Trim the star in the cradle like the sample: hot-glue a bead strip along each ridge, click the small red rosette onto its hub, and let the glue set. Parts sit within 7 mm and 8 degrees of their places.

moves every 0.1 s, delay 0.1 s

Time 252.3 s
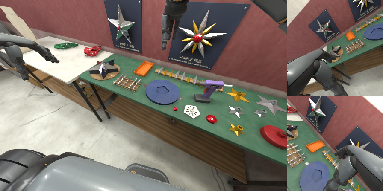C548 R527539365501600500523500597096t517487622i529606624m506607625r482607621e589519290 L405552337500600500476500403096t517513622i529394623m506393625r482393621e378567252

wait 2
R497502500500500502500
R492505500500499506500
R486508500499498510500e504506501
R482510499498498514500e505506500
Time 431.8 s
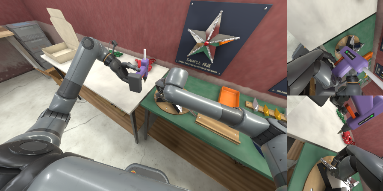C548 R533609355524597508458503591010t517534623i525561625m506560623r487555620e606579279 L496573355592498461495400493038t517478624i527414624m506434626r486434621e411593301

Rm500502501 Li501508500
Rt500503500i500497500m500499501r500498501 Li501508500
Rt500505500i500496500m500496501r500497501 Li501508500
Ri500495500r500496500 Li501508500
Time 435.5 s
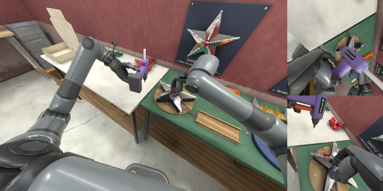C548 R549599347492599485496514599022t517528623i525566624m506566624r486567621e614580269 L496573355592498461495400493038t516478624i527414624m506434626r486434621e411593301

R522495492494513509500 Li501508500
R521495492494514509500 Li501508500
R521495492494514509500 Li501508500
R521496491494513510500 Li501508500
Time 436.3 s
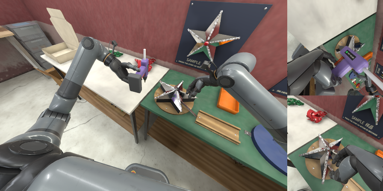C548 R566595339457588479528535589022t517528623i525566624m506566624r486567621e621580255 L496573355592498461495400493038t516478624i527414624m506434626r486434621e411593301

R513528494496509506500
R507538496498504503500
R502535498
R500525499
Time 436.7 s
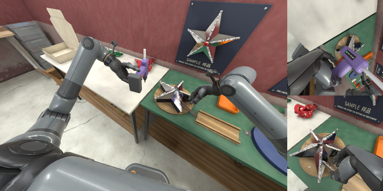C548 R571608337448583479534543584022t517528623i525566624m506566624r486567621e622585246 L496573355592498461495400493038t516478624i527414624m506434626r486434621e411593301

R499513499
hold
R500500500
hold
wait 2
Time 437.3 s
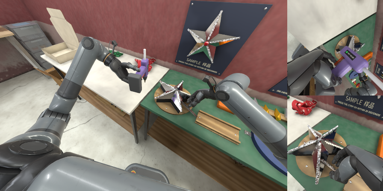C548 R571613337448583479534542584022t517528623i525566624m506566624r486567621e621587244 L496573355592498461495400493038t516478624i527414624m506434626r486434621e411593301

R500500500
R500503500
R500505500501500500500
R500506500 Lt502484496i500508500
R499505500
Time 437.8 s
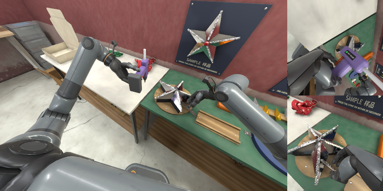C548 R571614337448583480534541584022t517528623i525566624m506566624r486567621e621587244 L496573355592498461495400493038t516478624i527414624m506434626r486434621e411593301

R499506500
R499506500
R499505500501501500500
R498505499
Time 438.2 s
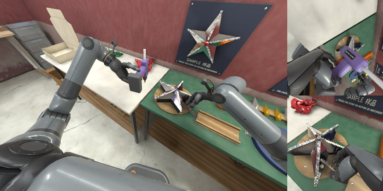C548 R570617338448583481535541584022t517528623i525566624m506566624r486567621e621589243 L496573355592498461495400493038t517478624i527414624m506434626r486434621e411593301

R497505498
R497504498
R497504499
R498503499
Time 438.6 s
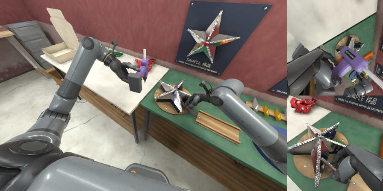C548 R569619337448583481535541584022t517528623i525566624m506566624r486567621e620589243 L496573355592498461495400493038t517478624i527414624m506434626r486434621e411593301

hold
hold
Rt500499500r500499500
R499501500t500503500i500496500m500496500r501494500
R499502499
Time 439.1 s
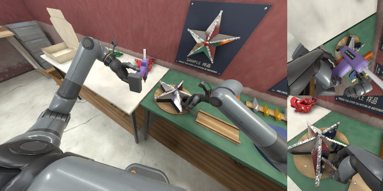C548 R569619337448583481535541584022t517527623i525566624m506566624r486566621e620590242 L496573355592498461495400493038t517478624i527414624m506434626r486434621e411593301

Rm500496500r501494500
Rt500503500i500496500m500496500r501494500
Ri500496500m500496500r501494500
Rt500502500i500496500m500496500r501494500
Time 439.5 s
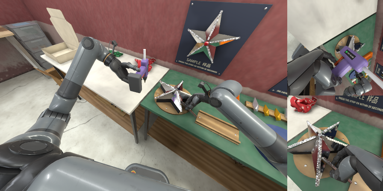C548 R568620337448583481535541584013t517531623i525560624m506561624r487557622e620590242 L496573355592498461495400493038t517478624i527414624m506434626r486434621e411593301

Rt500502500i500496500m500495500r501494499
Rt500503500i500496500m500496500 Lt501484497i501508500r500499500
Ri500496500m500495500 Li501508500
R500498500t500498500m500495500r500499500
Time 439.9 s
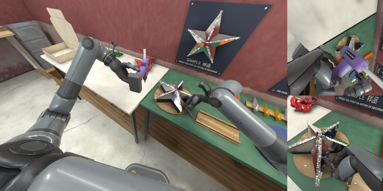C548 R568620337448583481535541584007t517533623i524557625m506556624r487552621e620590242 L496573355592498461495400493038t517478624i527414624m506434626r486434621e411593301

R501493499t500501500i500499500m500500499r500499500 Li500508500r500501500
R502486498t501507499i500497499m500500499r500499500
R503482498t501514497i500495498m500499499
R503481498t502517495i499492497m500496499
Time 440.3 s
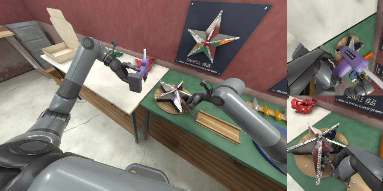C548 R569616336448583481535541584006t517533623i524556625m506556624r487551621e621589242 L496573355592498461495400493038t517478624i527414624m506434626r486434621e411593301

R503483498t501514495m500496498r500497499
R503486498t501514495i499490496m500493497
R502492498
R500497499
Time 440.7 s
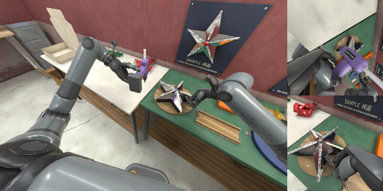C548 R570610336448583481535541584003t517535623i524555624m506555625r487550620e622587243 L496573355592498461495400493038t517478624i527414624m506434626r486434621e411593301

Ri499491497
hold
R500500499500499500500
R502498498503497499500
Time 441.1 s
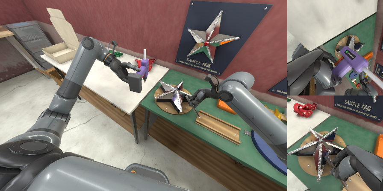C548 R570609336448583481535541584003t517535623i524555625m506555625r487549620e622586243 L496573355592498461495400493038t517478624i527414624m506434626r486434621e411593301

R505495496507494498500
R507492494510491498500
R508491493513489497500
R509490492514488497500
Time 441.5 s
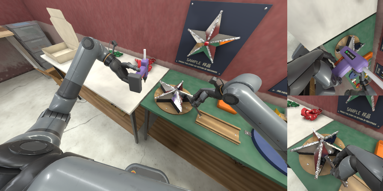C548 R573607334452587486527530592003t517535623i524555625m506555625r487549620e623586239 L496573355592498461495400493038t517478624i527414624m506434626r486434621e411593301

R509490492514488497500
R509492492514488496500
R509494491514488496500
R510497491514488497500
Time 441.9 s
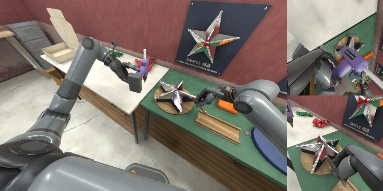C548 R577604331459591496510509599003t517535623i524555625m506555625r487549620e624585228 L496573355592498461495400493038t517478624i527414624m506434626r486434621e411593301

R510499491514488497500
R509502491514488497500
R509504491514488497500
R509504492514488496500
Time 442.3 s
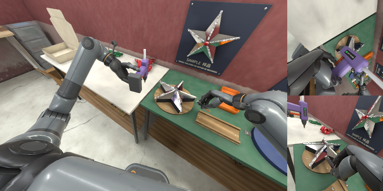C548 R581604328463593510490485598003t517535623i524555625m506555625r487549620e621588214 L496573355592498461495400493038t517478624i527414624m506434626r486434621e411593301

R509504492514488496500
R509504491514488497500
R510505491515487497500
R510504491515487496500 Lt500484497i501508500
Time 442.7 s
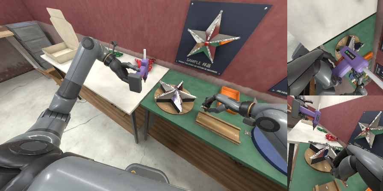C548 R585606325465591524471466589003t517535623i524555625m506555625r487549620e617591205 L496573355592498461495400493038t517478624i527414624m506434626r486434621e411593301

R509504491514488496500 Li501508500
R509505491514488496500 Li501508500
R509506492514487496500 Li501508500
R508507493514487496500 Li501508500
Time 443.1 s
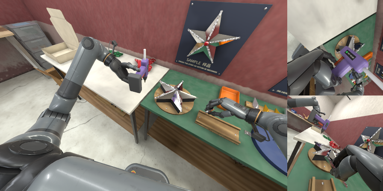C548 R589607322465587535456452576003t517535623i524555625m506555625r487549620e613594201 L496573355592498461495400493038t517478624i527414624m506434626r486434621e411593301

R507508494514487497500 Li501508500
R505511495514488497500 Li501508500
R503513496514488496500 Li501508500
R501515498514487496500
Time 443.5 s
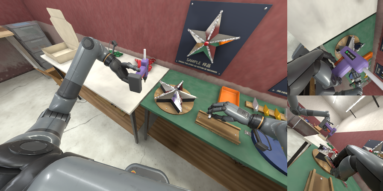C548 R591611320462580546441441555003t517535623i524555625m506555625r487549620e607601201 L496573355592498461495400493038t517478624i527414624m506434626r486434621e411593301

R501517499514487496500r500500501
R501518499514488496500
R501516499513489496500
R500512499510491497500m500493497r500498499
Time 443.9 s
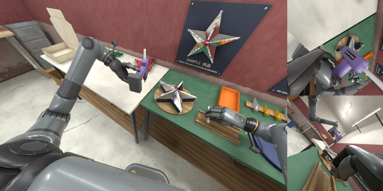C548 R592619320457571555429435527003t517535623i524555625m506555625r487550621e602608207 L496573355592498461495400493038t517478624i527414624m506434626r486434621e411593301

R499508499507494498500
R500504499504497499500
hold
R500500500
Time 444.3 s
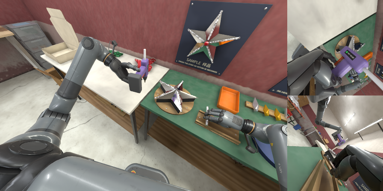C548 R591621320455568558426435519003t517535623i524555625m506555625r487549621e601610209 L496573355592498461495400493038t517478624i527414624m506434626r486434621e411593301

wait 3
R500501499
R500503499
R500505499
R500506499
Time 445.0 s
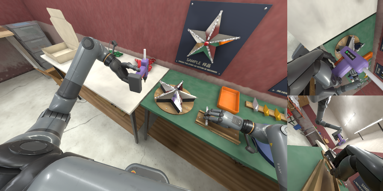C548 R592622319455568557426435519003t517535623i524555625m506555625r487549621e601610209 L496573355592498461495400493038t517478624i527414624m506434626r486434621e411593301

R500506500
R500505500
R500503500
R500500500
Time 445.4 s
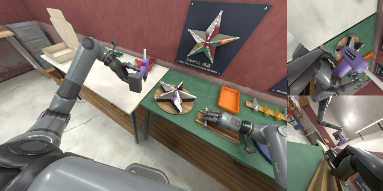C548 R592624320455568558426435519003t517535623i524555625m506555625r487549621e601611209 L496573355592498461495400493038t517478624i527414624m506434626r486434621e411593301

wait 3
R500500499 Lt502484496i500508500
hold
Rt501511496i499493497m500494497r500499500
R501499499t501504499i500497499m500498499r500499500
